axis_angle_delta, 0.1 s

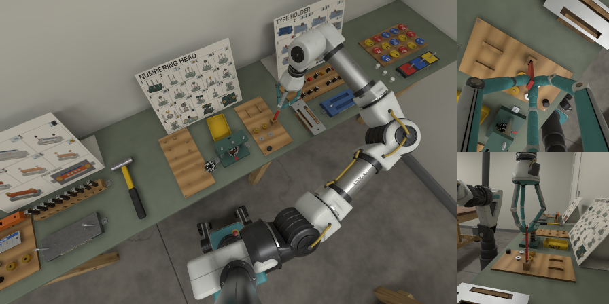R 512 -409 158, 0 -1 -100, -99 -14 0, 1, tips 0 -11 199, 4 3 199, -4 3 199. Camera 142 -30 868, 34 -12 -93, -35 -94 0

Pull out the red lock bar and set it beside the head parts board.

position: 0.0 0.0 -0.7; gripper: 1.0; thumb: 0.0 1.3 -0.4; index: -1.8 -1.1 -0.9; middle: 1.7 -1.0 -0.8
